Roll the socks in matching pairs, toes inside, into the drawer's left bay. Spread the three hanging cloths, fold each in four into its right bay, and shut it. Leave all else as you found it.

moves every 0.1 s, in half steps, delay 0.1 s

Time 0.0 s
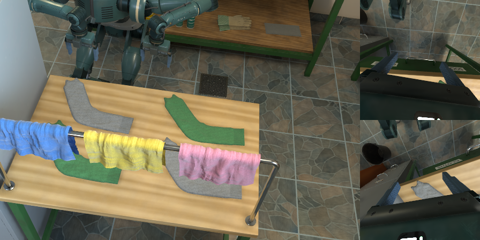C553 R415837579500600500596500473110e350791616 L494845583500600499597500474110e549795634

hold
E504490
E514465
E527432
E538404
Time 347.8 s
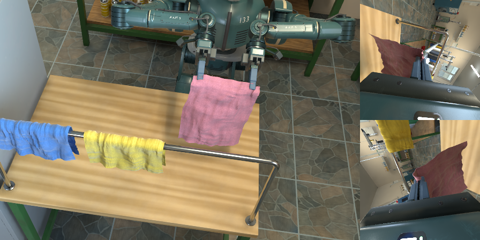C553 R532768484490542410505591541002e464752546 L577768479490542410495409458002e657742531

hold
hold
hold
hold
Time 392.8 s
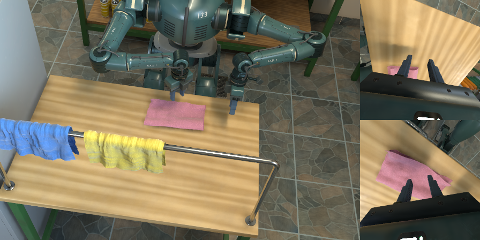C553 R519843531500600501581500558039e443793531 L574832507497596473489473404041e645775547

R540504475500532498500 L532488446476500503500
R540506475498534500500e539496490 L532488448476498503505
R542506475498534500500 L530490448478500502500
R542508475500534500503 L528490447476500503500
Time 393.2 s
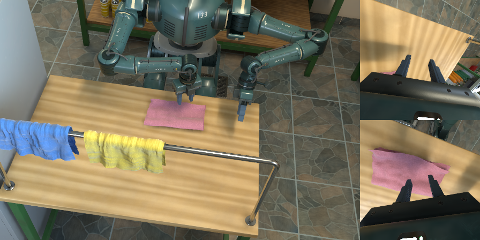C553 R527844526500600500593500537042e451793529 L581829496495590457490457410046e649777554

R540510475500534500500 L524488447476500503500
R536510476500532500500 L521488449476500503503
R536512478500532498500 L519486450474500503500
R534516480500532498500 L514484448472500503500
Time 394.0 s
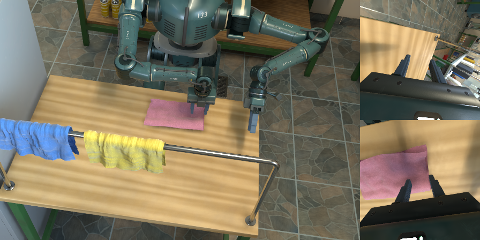C553 R542851517500600500600500493045e466797528 L589823475492568428492427432049e653780559

R506508497 L501496490492500501500
hold
L500500500
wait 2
R500504500
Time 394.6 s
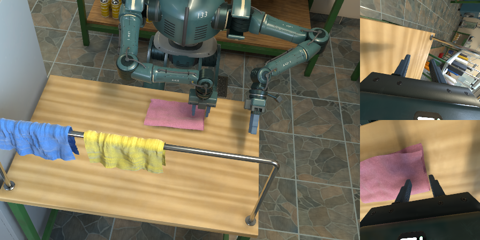C553 R543852517500600500599500489045e468798528 L589823473491564424493424436049e653781560

R498508500
R498516502
R496520504502502500503
R496524504
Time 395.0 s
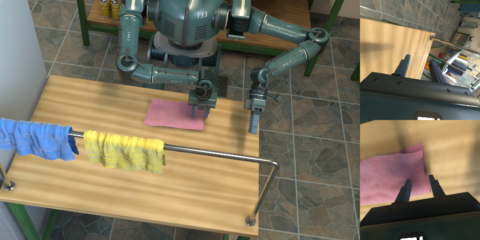C553 R542854517500600500599500490045e468799528 L589823473491565424493424436049e653781560

R496522504
R498516504
R500510502
R500506500
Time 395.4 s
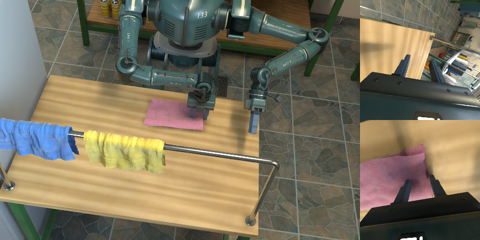C553 R542858518500600501599500489048e467801529 L589823473491565424493424436049e653781560

hold
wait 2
R500502500
R500504500
R500506500
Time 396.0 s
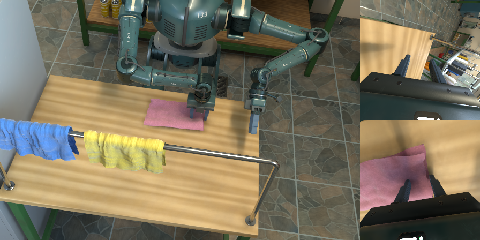C553 R542859518500600500599500489048e467802529 L589823473491565424493424436049e653781560

R500506500
R500506500
R500506500500500498497
R500508502500500500495
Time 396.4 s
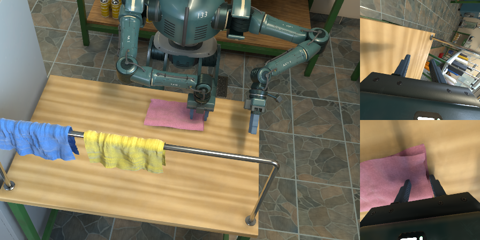C553 R542860518500600500599500489048e467802529 L589823473491565424493424436049e653781560

R498508502500500500500
R496508500500500500495
R496506500
R496506500500500498496
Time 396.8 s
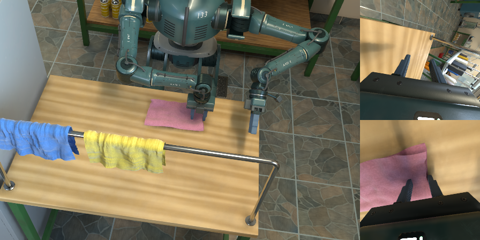C553 R541860518500600500599500489038e467802529 L589823473491564424493424436049e653781560

R494506501
R494506501500500498495
R494506501
R496506500502500500496
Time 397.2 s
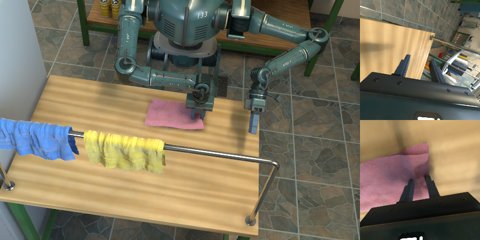C553 R540860518500600500599500489030e466802529 L589823473491565424493424436049e653781560

R494506501
R494506501500500500495
R494506501
R494506501500500500496
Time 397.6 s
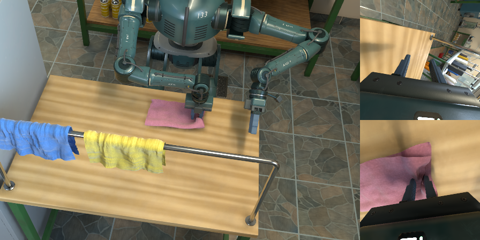C553 R539860518500600500599500489021e465802529 L589823473491564424493424436049e653781560

R494506501
R494506501500500500495
R494506501
R494506501502500500497
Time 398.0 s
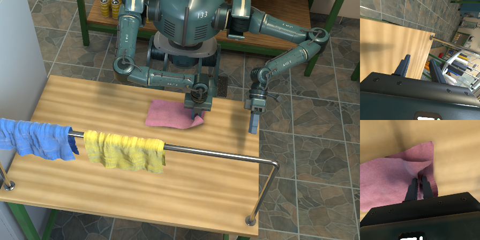C553 R539860518500600500599500489012e464802529 L589823473491564424493424436049e653781560

hold
R494506501500500500497
R492506501
R492506501
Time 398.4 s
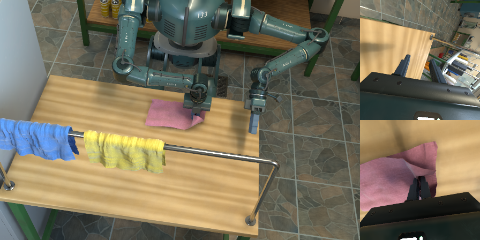C553 R538860518500600500599500489006e463803529 L589823473491564424493424436049e653781560

R492508501
hold
R496506500
hold
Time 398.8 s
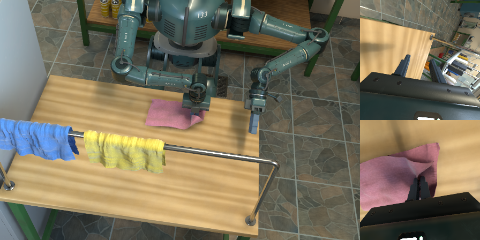C553 R537860518500600500599500489005e462803529 L589823473491564424493424436049e653781560

hold
R498500500
R496500500
R494494501
R494486503500502500495
R494480501
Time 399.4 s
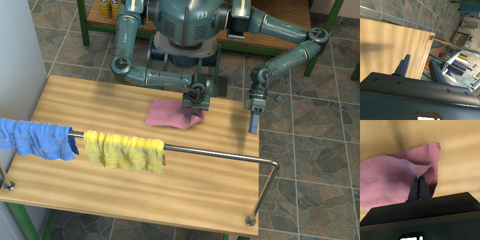C553 R536860518500600500599500489004e462802529 L589823473491565424493424436049e653781560

R494480501
R494482501
R496482500
R496486500
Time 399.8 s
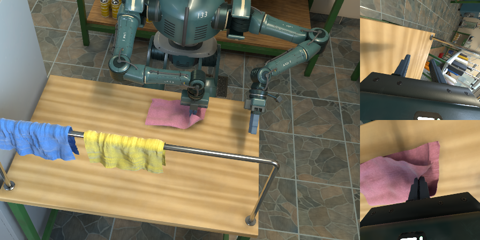C553 R535856519500600500599500488002e460801529 L589823473491565424493424436049e653781560

R498490500
hold
hold
hold
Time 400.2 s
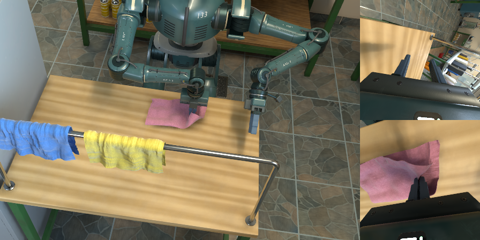C553 R534853519500600500599500488002e460800529 L589823473491565424493424436049e653781560

R502504500
R504506500
R506510501502498502500
R508514501502498504500
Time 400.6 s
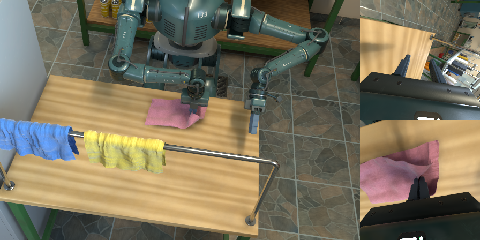C553 R535854519500600500599500488002e460800529 L589823473491565424493424436049e653781560

R510516499501500506500
R512514499
R512510499500500504500
R512506499500498504510
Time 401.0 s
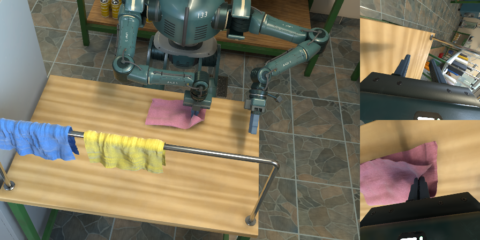C553 R537857519497600501599503489002e464801529 L589823473491565424493424436049e653781560

R512504499500498504508
R510502499500500504514
R510502499501500506500
R510502499501500506515
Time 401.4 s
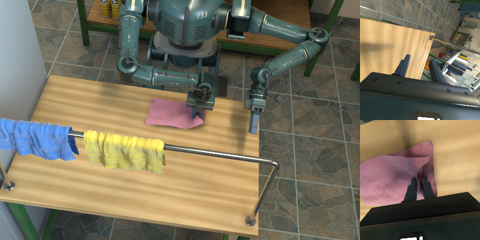C553 R540858518493600501599507489020e468801529 L589823473491565424493424436049e653781560

R510502499500500504500
R510500499500500504508
R510500499
R510500499500500502507
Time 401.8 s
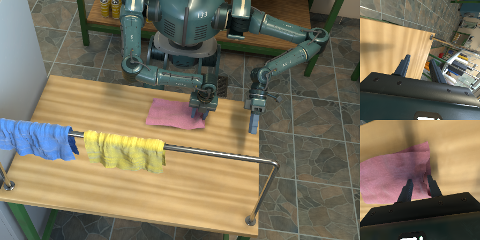C553 R542858518490599502599510489037e472801529 L589823473491565424493424436049e653781560

R508502497
R508502499500500502506
R508502499
R506500499
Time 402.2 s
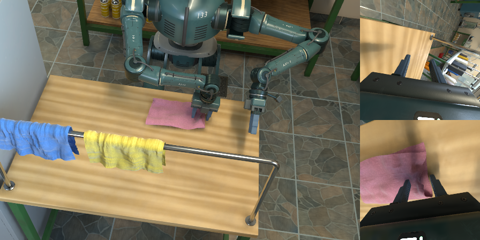C553 R544859518489599502599512489051e475800529 L589823473491565424493424436049e653781560

hold
R502500500
R502500500
R502500500500500500503
hold
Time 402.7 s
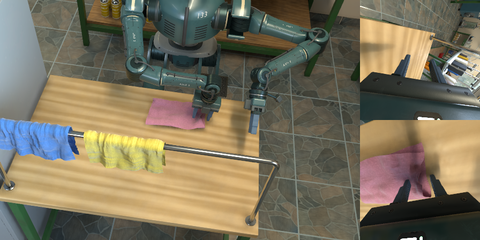C553 R544859518488599502599512489051e476800529 L589823473491565424493424436049e653781560

hold
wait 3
R498504500
R498506500
R498506500
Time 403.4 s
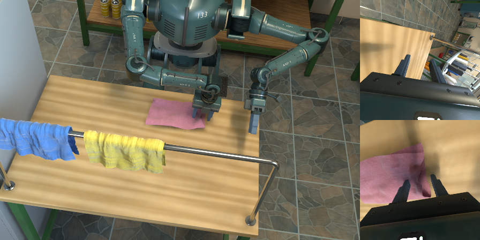C553 R544859518488599502599512489054e476801529 L589823473491565424493424436049e653781560

R500506500
R500506500
R500508500
R500508500500500502500
R498506500500500502495
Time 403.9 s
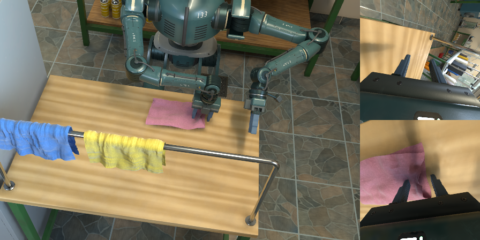C553 R544860518489599502599511489053e476801529 L589823473491564424493424436049e653781560

R496506500
R492504501500500504496
R488504501
R488504501501502506495
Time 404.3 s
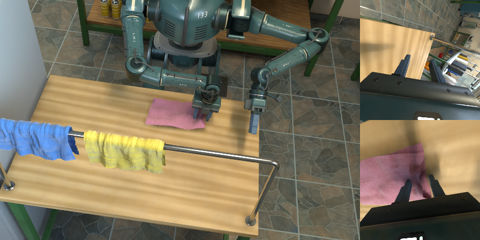C553 R544860518489599501599511490045e476801529 L589823473491565424493424436049e653781560

R488506501501502506500
R490504501501500506495
R488506501501500506500
R488506501501500506495
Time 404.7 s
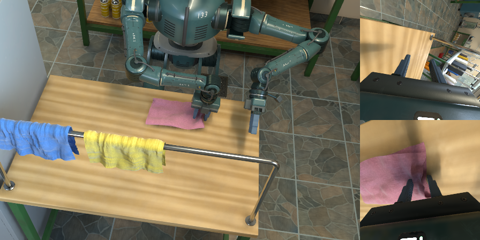C553 R543860518487599501599513489036e476801529 L589823473491564424493424436049e653781560

R488506501
R488504501501500506495
R486504502501500506500
R488504499501500506496
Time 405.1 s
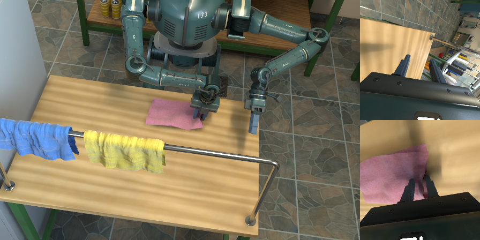C553 R542860518485599501598515489027e476801529 L589823473491564424493424436049e653781560

R488506499501500506500
R490504499501500508495
R488506499
R488504499501500506493
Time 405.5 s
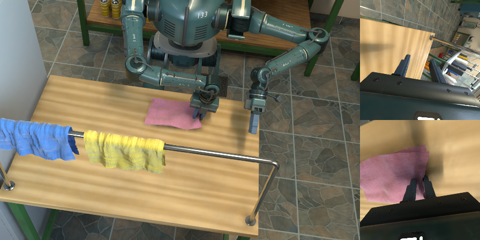C553 R540860518482598502598518489019e476801529 L589823473491564424493424436049e653781560

R488504501501500508500
R490504501501500508495
R490504501501500508500
R490504501501500508495
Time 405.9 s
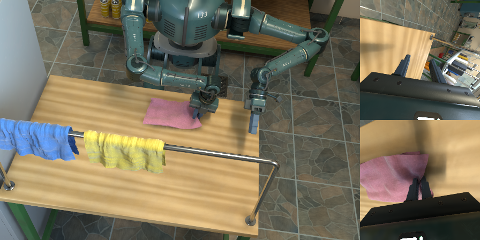C553 R539860518478598502597522489007e477800529 L589823473491565424493424436049e653781560

R490504501
R494504501500500504500
hold
hold
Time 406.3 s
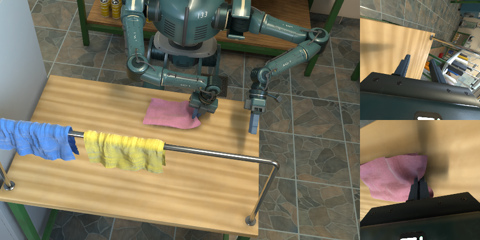C553 R538860519475597503596525489003e477800529 L589823473491565424493424436049e653781560

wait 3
R498500500500500500500
R494498499
R492492499500500496500
R492486501499500494500
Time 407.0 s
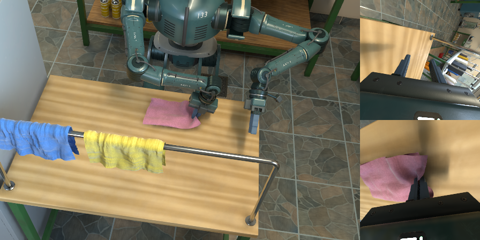C553 R537860519474597503596526489003e477800529 L589823473491565424493424436049e653781560

R492482501499500492500
R492480501499502492500
R492480501499502492500
R492482501499500492500
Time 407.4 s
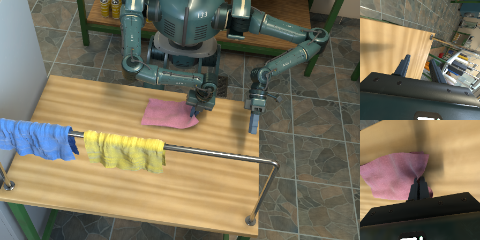C553 R535856519479598502597521489003e472799528 L589823473491565424493424436049e653781560

R494486501
R496492498
R498496500500500498500
hold
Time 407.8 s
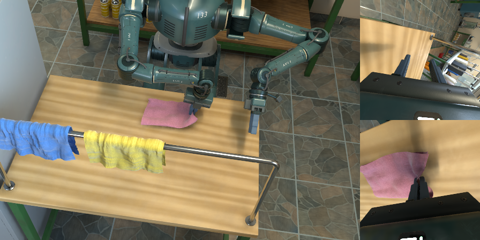C553 R534853519483599502598517489003e469798528 L589823473491565424493424436049e653781560

R500500500
hold
hold
R498496500
R494490501500500498500
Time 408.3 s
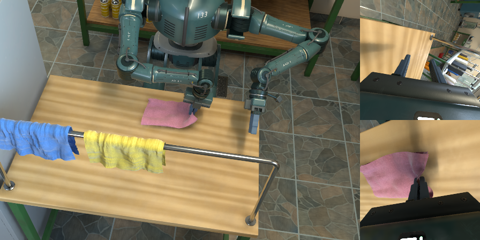C553 R534853519484599502598516489003e468798528 L589823473491565424493424436049e653781560

R490482501499500494500
R486478502499500490500
R482476502501500490500
R480478502501500490500
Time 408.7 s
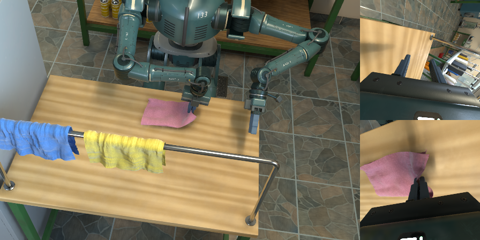C553 R532850519488599501599512489003e464797528 L589823473491565424493424436049e653781560

R478480502499500490500
R476482503499500488500
R476484503499500488500
R474488503499500488500
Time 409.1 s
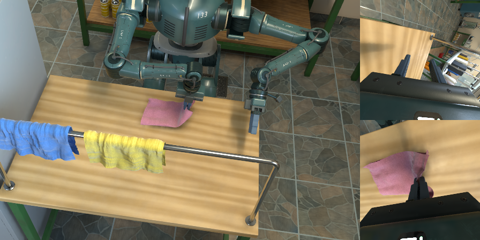C553 R527845520496600501599504489003e455797529 L589823473491565424493424436049e653781560

R474490503499500488500
R470492501498500486500
R470492501498500486500
R470494501498500486500
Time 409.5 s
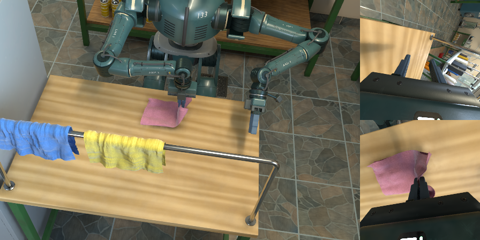C553 R522843520505600500599495489003e445798531 L589823473491565424493424436049e653781560

R470496503500500486500
R472500503500500486500e450504524
R472502503499500488500
R470506503499500488500
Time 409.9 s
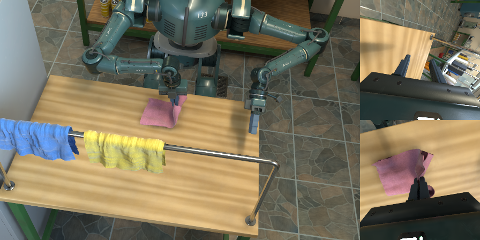C553 R516842521515599499598485489003e434799536 L589823473491565424493424436049e653781560

R470510501499500488500
R472512501499500488500
R472512503499500488500
R472514503499500488500
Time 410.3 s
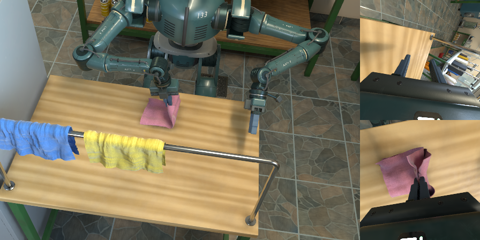C553 R509844521524597498597476489003e425801542 L589823473491565424493424436049e653781560

R474514501499500488500
R474514501499500488500
R474516503499500488500
R474518503499500490500
